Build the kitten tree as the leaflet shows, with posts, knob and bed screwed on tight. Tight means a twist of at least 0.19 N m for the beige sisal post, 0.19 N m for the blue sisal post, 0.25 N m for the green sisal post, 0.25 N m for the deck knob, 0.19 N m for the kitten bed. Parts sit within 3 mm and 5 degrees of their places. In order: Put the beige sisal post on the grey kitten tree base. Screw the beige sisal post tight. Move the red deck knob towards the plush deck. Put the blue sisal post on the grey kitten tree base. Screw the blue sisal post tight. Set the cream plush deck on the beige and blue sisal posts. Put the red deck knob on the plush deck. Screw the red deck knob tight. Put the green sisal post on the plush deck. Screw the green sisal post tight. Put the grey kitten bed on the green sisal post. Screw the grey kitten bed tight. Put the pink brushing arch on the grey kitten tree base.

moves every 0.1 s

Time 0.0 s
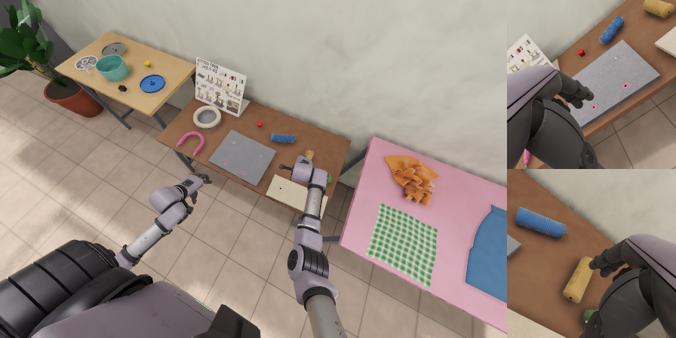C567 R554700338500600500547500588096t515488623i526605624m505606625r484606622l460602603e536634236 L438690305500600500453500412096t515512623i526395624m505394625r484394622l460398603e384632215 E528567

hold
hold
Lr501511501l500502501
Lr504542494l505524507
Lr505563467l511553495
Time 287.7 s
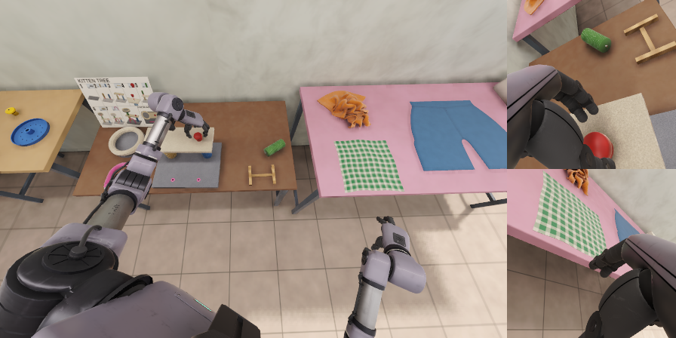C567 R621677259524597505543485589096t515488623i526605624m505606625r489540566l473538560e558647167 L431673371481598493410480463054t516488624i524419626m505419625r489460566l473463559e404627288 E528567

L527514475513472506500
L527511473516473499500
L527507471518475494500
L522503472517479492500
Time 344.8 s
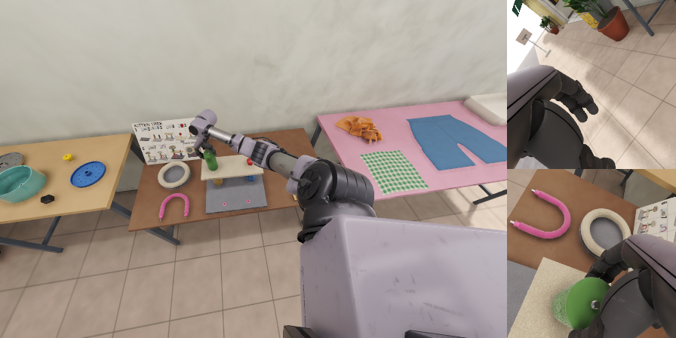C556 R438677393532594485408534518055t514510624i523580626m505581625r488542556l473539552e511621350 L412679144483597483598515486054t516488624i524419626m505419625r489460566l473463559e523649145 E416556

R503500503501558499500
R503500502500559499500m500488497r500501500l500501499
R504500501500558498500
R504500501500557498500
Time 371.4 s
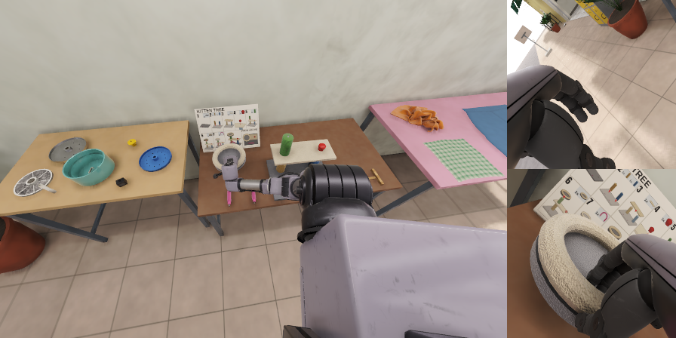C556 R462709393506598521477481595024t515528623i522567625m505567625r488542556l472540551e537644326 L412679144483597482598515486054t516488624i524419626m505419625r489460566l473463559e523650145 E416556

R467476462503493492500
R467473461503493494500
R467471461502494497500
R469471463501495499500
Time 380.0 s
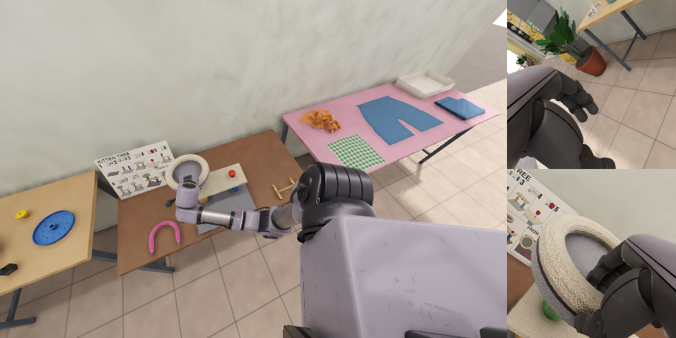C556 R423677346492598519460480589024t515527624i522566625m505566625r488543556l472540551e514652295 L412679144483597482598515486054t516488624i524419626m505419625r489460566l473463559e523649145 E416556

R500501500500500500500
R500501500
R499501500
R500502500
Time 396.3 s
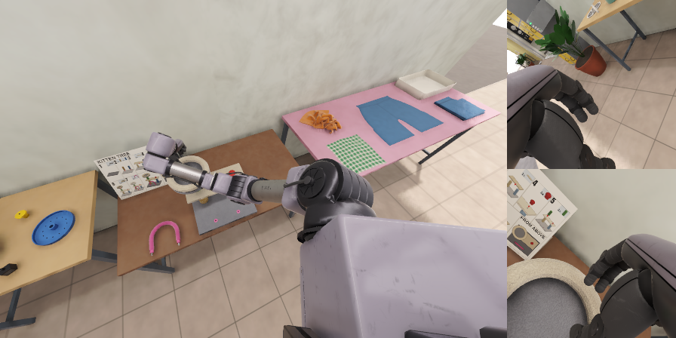C556 R413657370515599500457507590048t515515624i523578625m505579625r489540566l473538559e489633320 L412679144483597482598515486054t516488624i524419626m505419625r489460566l473463559e524649145 E416556

B525515500
B536521500
B545526501
B550529501
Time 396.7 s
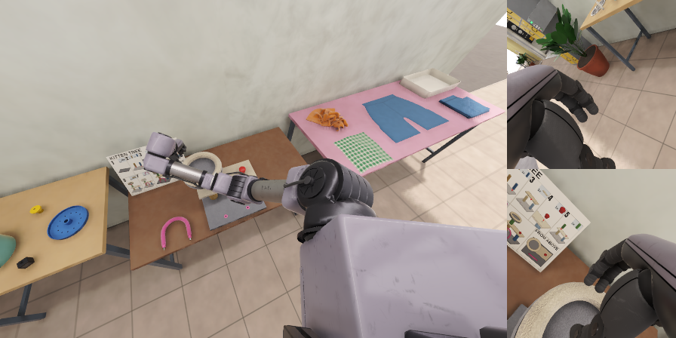C556 R413656370515599500457507590048t515515624i523578625m505579625r489540566l473538559e491633321 L412679144483597482598515486054t516488624i524419626m505419625r489460566l473463559e526649146 E416556

B550529500
B547527500
B540523500
B529517500
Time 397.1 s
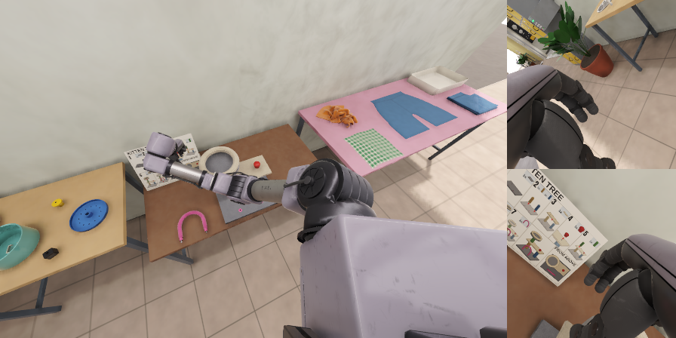C556 R412656370515599499457507590048t515515624i523578625m505579625r489540566l473538559e490633320 L411679144482597482598515486054t516488624i524419626m505419625r489460566l473463559e525650145 E416556

B517510500
hold
hold
hold
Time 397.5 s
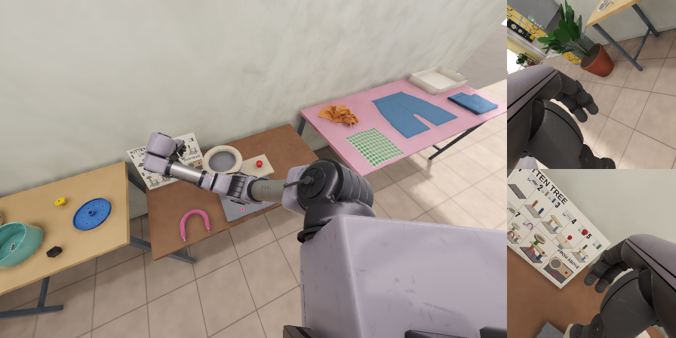C556 R413657370515599500457507590048t515515624i523578625m505579625r489540566l473538559e488633319 L412679144483597482598515486054t516488624i524419626m505419625r489460566l473463559e523649144 E416556

hold
hold
hold
hold
R500502500 L500502500
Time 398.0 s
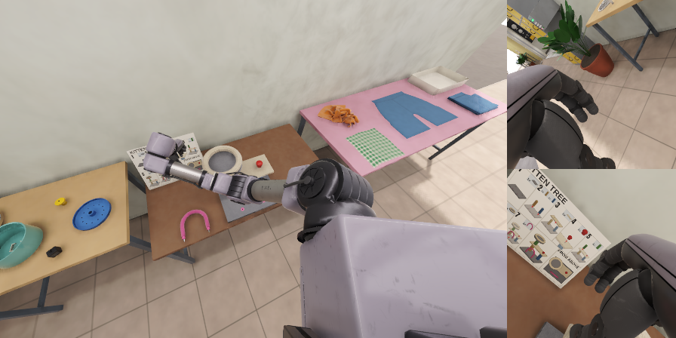C556 R413657370515599499457507590048t515515624i523578625m505579625r489540566l473538559e488633319 L412679144483597482598515486054t516488624i524419626m505419625r489460566l473463559e523649145 E416556

R500506500e500506500 L500506500e500506500
R500512500e500512500 L500512500e500513500
R500516500e500517500 L500516500e500518499
R500519500e500520500 L500519500e500520500
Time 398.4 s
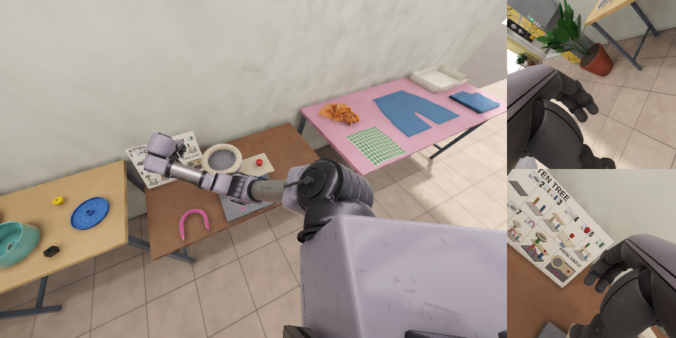C556 R412657370515599499457507590048t515515624i523578625m505579625r489540566l473538559e488633319 L412680144483597482598515486054t516488624i524419626m505419625r489460566l473463559e523650145 E416556

R500524500e501522500 L500524500e500522501
R500527500e501523499 L500527500e501522502
R500526500e501522499 L500525500e501522501
R500522500e501522500 L500522500e500521500
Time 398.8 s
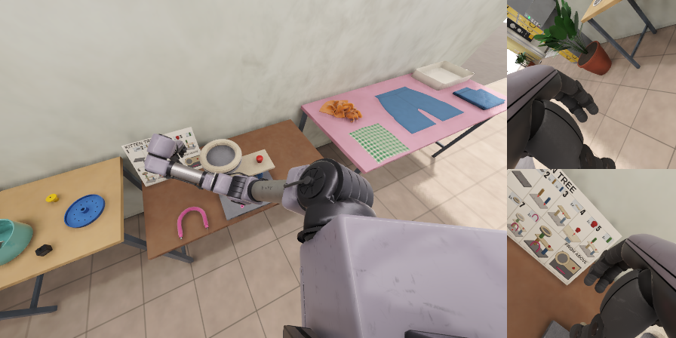C556 R413658370515599499457507590048t515515624i523578625m505579625r489540566l473538559e488633319 L412681144483597483598515486054t516488624i524419626m505419625r489460566l473463559e523650145 E416556

R500520500e500521500 L500521500e500521500
R500520500e500521500 L500521500e500521500
R500520500e500521500 L500520500e500521499
R500521500e500522500 L500521500e500522500
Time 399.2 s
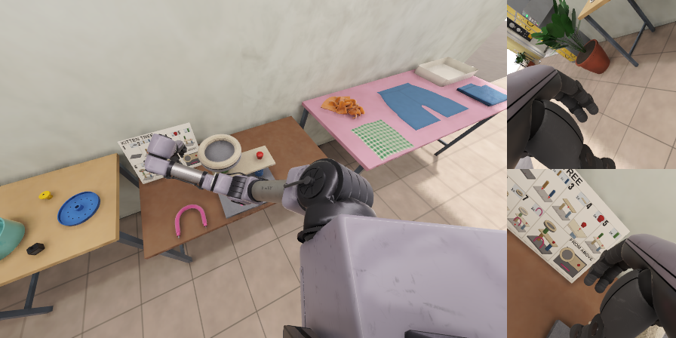C556 R413658370515599500457507590048t515515624i523578625m505579625r489540566l473538559e489633319 L412681144483597482598515486054t516488624i524419626m505419625r489460566l473463559e523650145 E416556

R500522500e500522500 L500522500e500521500
R500521500e500521500 L500521500e500521500
R500521500e500521500 L500521500e500521500
R500520500e500521500 L500520500e500521499
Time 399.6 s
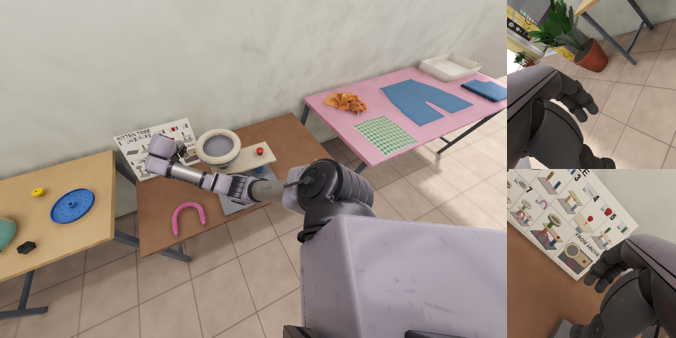C556 R413658370515599500457507590048t515515624i523578625m505579625r489540566l473538559e489633319 L412681144483597482598515486054t516488624i524419626m505419625r489460566l473463559e523650145 E416556

R500520500e500521500 L500520500e500521500
R500521500e500521500 L500521500e500521500
R500521500e500521500 L500521500e500521500
R500521500e500521500 L500521500e500521500
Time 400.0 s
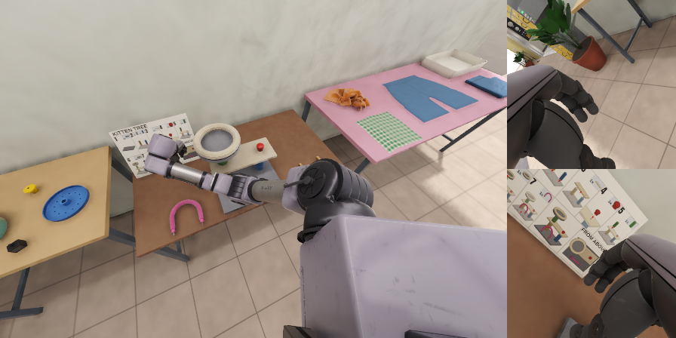C556 R413658370515599500457507590048t515515624i523578625m505579625r489540566l473538559e489633319 L412681144483597482598515486054t516488624i524419626m505419625r489460566l473463559e523650145 E416556

R500521500e500521500 L500521500e500521500
R500520500e500521500 L500521500e500520500
R500521500e500521500 L500521500e500521500
R500520500e500520500 L500519500e500520499
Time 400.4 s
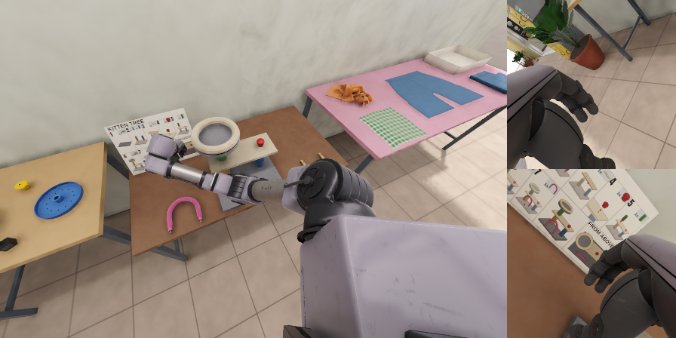C556 R413658370515599500457507590048t515515624i523578625m505579625r489540566l473538559e489633319 L412681144483597482598515486054t516488624i524419626m505419625r489460566l473463559e523650145 E416556

R500520500e500520500 L500519500e500520499
R500518500e499520500 L500518500e500520499
R500513500e498518501 L500514500e499519498
R500507500e499511501 L500508500e499512498
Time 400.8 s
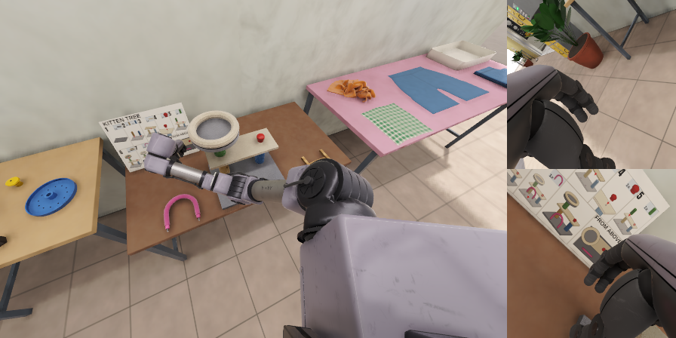C556 R413657370515599500457507590048t515515624i523578625m505579625r489540566l473538559e488633319 L412680144483597482598515486054t516488624i524419626m505419625r489460566l473463559e523650145 E416556

hold
hold
hold
R500502500
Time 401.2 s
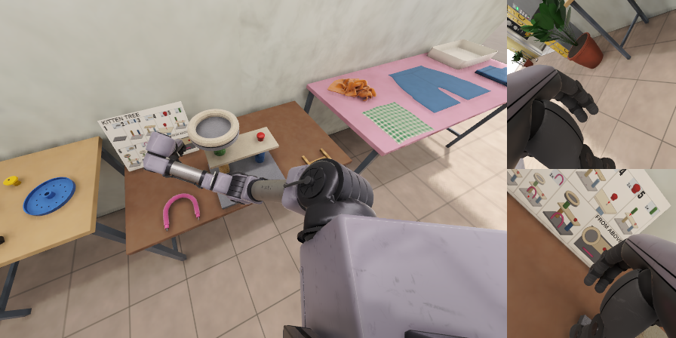C556 R413656370515599500457507590048t515515624i523578625m505579625r489540566l473538559e488633320 L412679144483597482598515486054t516488624i524419626m505419625r489460566l473463559e523649145 E416556

hold
R499503499
R494513495500502502500
R489526489501504503500
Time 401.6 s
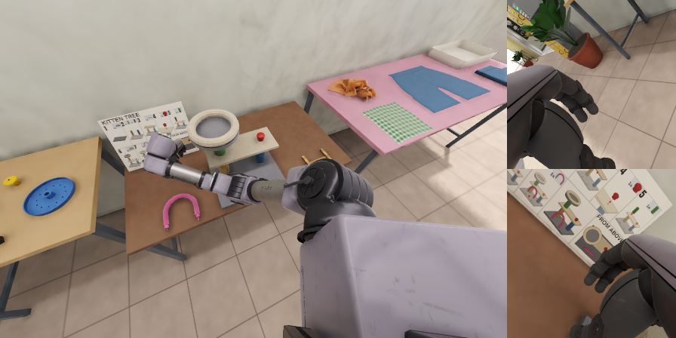C556 R411659369514599499458507590048t515515624i523578625m505579625r489540566l473538559e488633318 L412679144483597482598515486054t516488624i524419626m505419625r489460566l473463559e523649144 E416556

R486537482501505504500
R483543477501504505500
R484543474501503506500
R485542472501502506500
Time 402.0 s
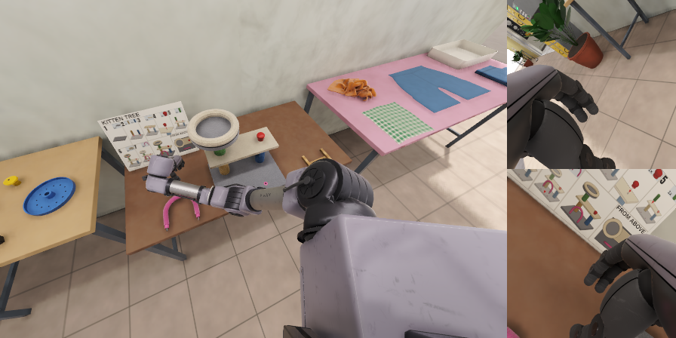C556 R405676360507600500463503593048t515515624i523578625m505579625r489540566l473538559e486636309 L412679144483597482598515486054t516488624i524419626m505419625r489460566l473463559e523650145 E416556

R487537472501501505500
R490531474500501504500
R492525478500500503500
R495518483500500502500
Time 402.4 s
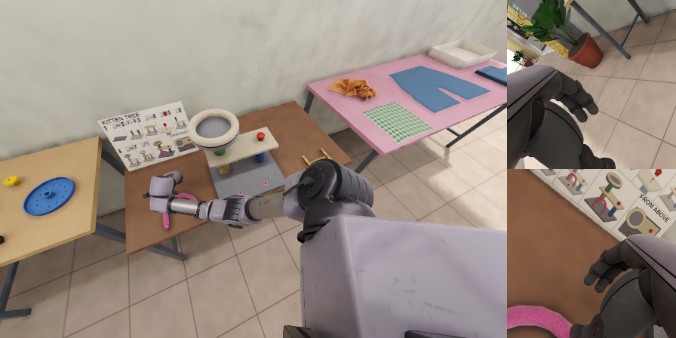C556 R400690349502600500464500593048t515515624i523578625m505579625r489540566l473538559e486638300 L412679144483597482598515486054t516488624i524419626m505419625r489460566l473463559e523650145 E416556

R497510490500500502500
hold
hold
hold
